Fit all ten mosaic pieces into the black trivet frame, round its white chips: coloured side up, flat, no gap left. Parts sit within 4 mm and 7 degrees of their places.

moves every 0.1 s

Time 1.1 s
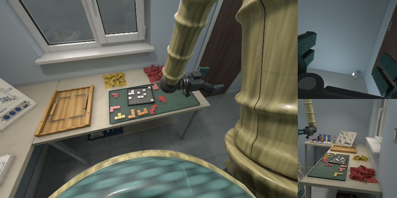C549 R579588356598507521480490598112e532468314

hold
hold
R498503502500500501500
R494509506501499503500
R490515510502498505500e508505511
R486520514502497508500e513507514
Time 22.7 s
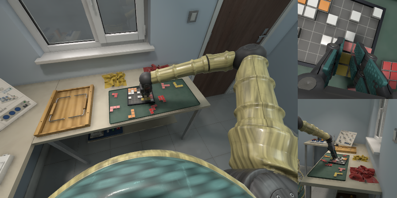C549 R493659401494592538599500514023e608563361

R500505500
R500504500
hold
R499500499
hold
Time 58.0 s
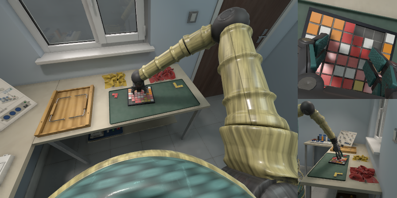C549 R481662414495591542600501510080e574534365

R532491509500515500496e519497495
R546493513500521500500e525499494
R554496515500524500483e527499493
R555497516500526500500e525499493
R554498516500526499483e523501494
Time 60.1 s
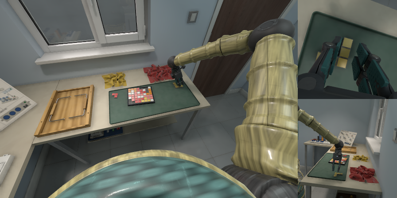C549 R568661437541591510525500403033e609540355

R506511502500500499500
R505514501
R503512501
R501507500
R500504500501500500481
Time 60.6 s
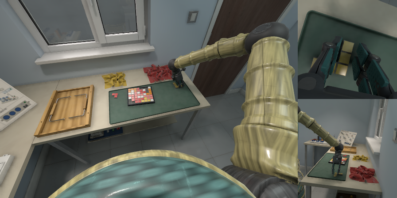C549 R571667438542590510525500403033e608543357

hold
hold
hold
R499498500500500500490
R499492500500500500490e504499498
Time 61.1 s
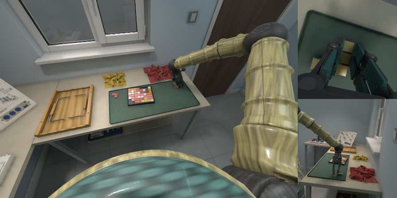C549 R571667438542590511525500403023e607543357

R498486499500498500500
R492483498500492500500
R485484498500485500500
R476486498500476500500e504489494
R470490498500469500500e505491494
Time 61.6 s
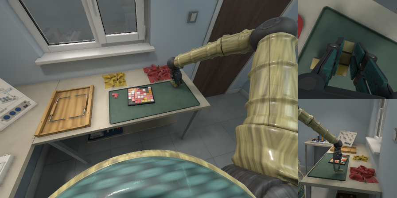C549 R565660438538590520546500411023e610538354

R467493497500465500500e505493495
R466496497500465500500e504494496
R466498497500465500500e505496496
R465499497499464501500e504498497
R466500496499464501500e505499497
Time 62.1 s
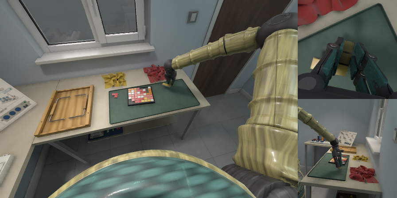C549 R548658437521590538587500452023e611535352

R466500497500464501500e505501498
R466500496500465500500e503502499
R466500496500465500500e501502500
R465499496500464501500e500503501
R465499496500465501500e499504502
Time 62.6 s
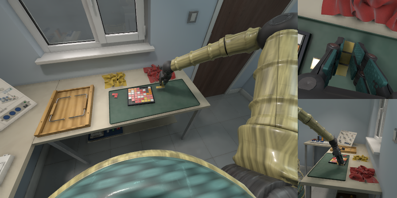C549 R528658435490590542597500523023e612536352

R467500496500466501500e499507503
R469500497499467500500e499510504
R470499497499468500500e500518506
R470500496500469500500e506529506
R471500496500469501500e506533506
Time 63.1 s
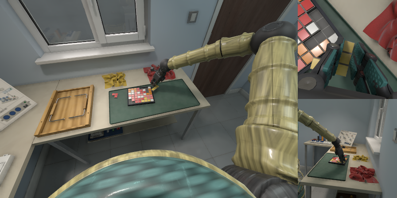C549 R511658433469591528566499575023e612544355

R471501496500468501500e500533508
R469501496500467501500e494532510
R467501495500466500500e488532512
R468502495500467500500e483531513
R472503495500470500500
